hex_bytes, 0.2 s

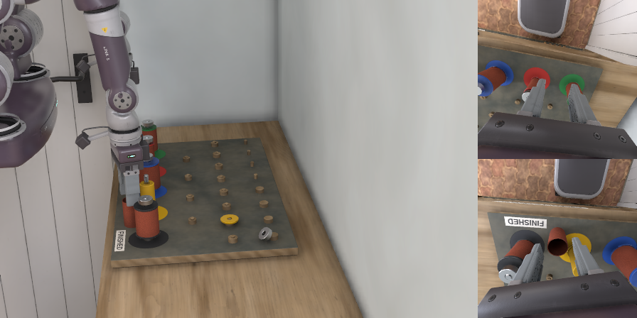R -250 705 1470, -1 100 0, -35 -1 94, 51. L -303 637 1797, 1 100 0, -10 0 99, 41. Base. Camera 798, -1 39 92, 100 2 0

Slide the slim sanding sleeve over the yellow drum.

8017FE8EF80080080074D8008008008008008008FA800800800
